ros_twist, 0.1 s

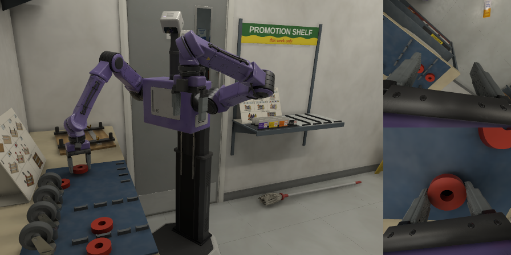R 518 -166 33, 0 0 -100, 95 -31 0, 65. L 437 392 357, 0 0 -100, 0 100 0, 94. Base. Camera 1098 906 550, -77 -58 -27, -61 79 2

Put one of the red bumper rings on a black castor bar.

right_twist: {linear: {x: -0.047, y: -0.103, z: 0.130}, angular: {x: 0.00, y: -0.01, z: 0.04}}
right_gripper: {position: 0.055}
left_twist: {linear: {x: 0.000, y: 0.000, z: 0.000}, angular: {x: 0.00, y: 0.00, z: 0.00}}
left_gripper: {position: 0.094}
cmd_vel: {linear: {x: 0.000, y: 0.000}, angular: {z: 0.00}}
